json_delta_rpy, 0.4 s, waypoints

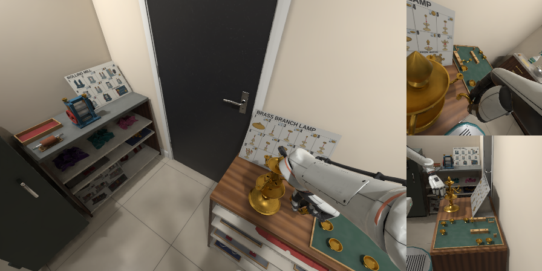R 462 66 961, -4 10 -99, 56 -82 -10, 3, tips 21 54 176, 33 78 178, 8 79 178, -14 61 79, -31 59 72. Base. Camera 12 202 1591, 63 40 -66, 53 -85 0

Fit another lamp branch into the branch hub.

{"arm": {"position": {"x": -10.8, "y": 49.0, "z": 24.9}, "rotation": {"roll": -2.3, "pitch": -10.4, "yaw": 3.2}, "grip": 0.00, "thumb": {"thumb_x": 2.3, "thumb_y": 17.4, "thumb_z": -6.1}, "index": {"index_x": -1.6, "index_y": -9.9, "index_z": -3.6}, "middle": {"middle_x": -0.3, "middle_y": -6.8, "middle_z": -3.1}, "ring": {"ring_x": -0.2, "ring_y": 0.4, "ring_z": -0.3}, "little": {"little_x": 1.1, "little_y": 0.0, "little_z": 0.6}}, "base": {"forward": 0.0, "left": -0.1, "turn_left": 0.0}}
